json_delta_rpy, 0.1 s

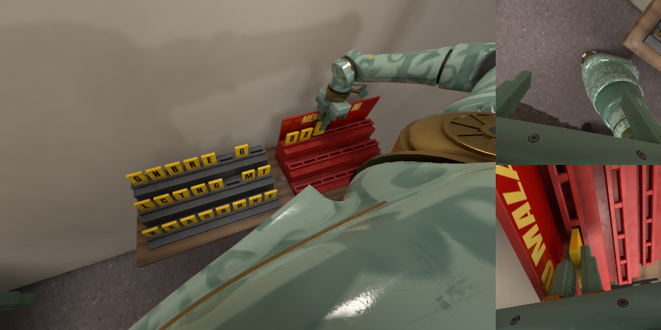R 318 -569 981, 1 0 -100, -94 33 0, 8. L 312 328 1070, 0 0 -100, 0 -100 0, 110. Base. Head -38 56. Camera 94 -44 1455, 44 -34 -83, -61 -79 0

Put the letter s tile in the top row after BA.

{"right": {"position": {"x": 0.2, "y": -0.1, "z": -1.8}, "grip": 0.00}}
